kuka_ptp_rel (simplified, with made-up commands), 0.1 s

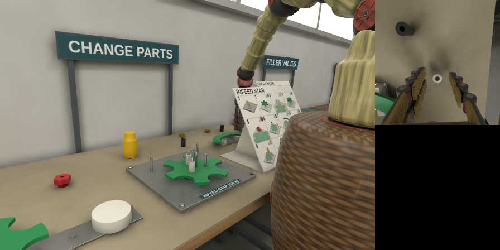R joints 60 56 20 55 0 49 -35, 412 -651 861, 0 1 -100, -42 -91 -1, 45. Torso joints 310. Base. Camera 182 525 1140, 41 -88 -23, -90 -43 2

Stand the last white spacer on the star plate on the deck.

PTP_REL {A1 -0.04, A2 0.19, A3 0.04, A4 -0.11, A5 0.00, A6 -0.13, A7 0.04}
GRIP(22.6)
